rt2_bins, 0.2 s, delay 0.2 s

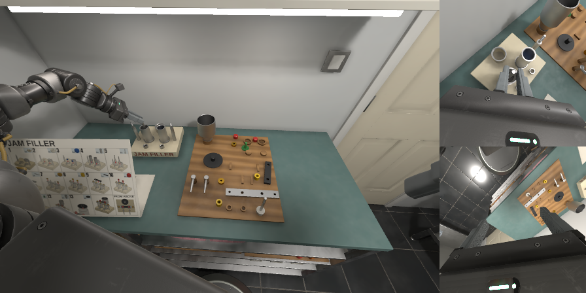R 266 -183 488, 11 16 -98, 20 96 18, 110. L 570 593 176, 49 -41 -77, -64 -77 0, 17. Base. Head 21 46. Camera 125 30 645, 64 25 -72, 36 -93 0

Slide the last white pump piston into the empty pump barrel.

0 128 128 128 128 128 128 0 126 116 155 128 128 125 216 128 128 128 128 128
